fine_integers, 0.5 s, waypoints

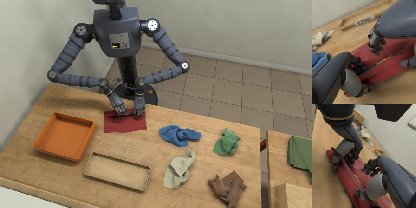R 484 -26 54, 24 17 -95, 79 53 30, 49, tips 15 15 124, 21 79 126, 4 79 125, -13 79 121, -28 80 109. L 486 55 20, 0 -22 -98, -100 0 0, 37, tips 15 -18 124, 21 -70 126, 4 -70 126, -12 -70 121, -28 -65 109. Base. Camera 1194 135 1219, -53 5 -85, 11 99 -1
48415,-2625,5430,14038,26275,4041,4851,1512,1527,12434,2092,7872,12554,408,7885,12509,-1270,7920,12143,-2756,8032,10928,48601,5535,2011,21061,-21106,2350,3708,1533,-1808,12439,2139,-7030,12580,388,-7003,12550,-1247,-6965,12135,-2780,-6481,10926,0,0,0

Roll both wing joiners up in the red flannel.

48417,-1664,4385,13853,26285,4064,4827,1526,1507,12448,2086,7850,12562,412,7866,12504,-1266,7856,12145,-2753,8031,10922,48609,5531,2009,21070,-21066,2325,2213,1699,-4121,11886,2070,-5754,12259,402,-6327,12361,-1270,-6789,12114,-2772,-6533,10926,0,-1,0
